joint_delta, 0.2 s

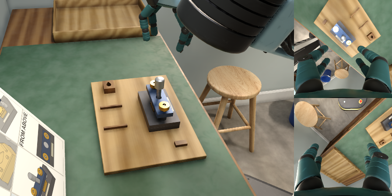R joints 128 30 -108 79 -59 98 137, 499 -147 1115, 0 0 -100, 0 100 0, 112, tips 19 -66 131, 19 66 131, -19 66 131, -19 -66 131. L joints 123 51 -106 114 113 -93 -124, 411 187 1030, -1 2 -100, 100 -6 -1, 69, tips 18 42 131, 19 -43 131, -19 -43 131, -19 43 131. Torso joints 645. Camera 179 743 1334, 34 -70 -63, -88 -47 4

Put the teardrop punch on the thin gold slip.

done
